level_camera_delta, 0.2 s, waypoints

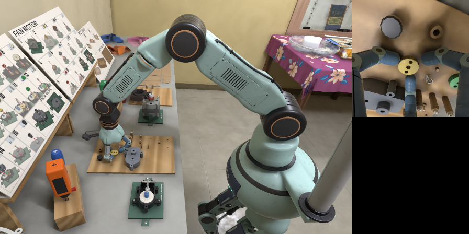R -202 670 622, 0 100 0, 13 0 99, 36, tips 0 -26 133, 22 13 133, -23 13 133. Base. Camera 671, 5 60 80, 100 -8 0

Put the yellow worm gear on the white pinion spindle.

R500502500500500500501t500500500i500500500m500500501 B500500500
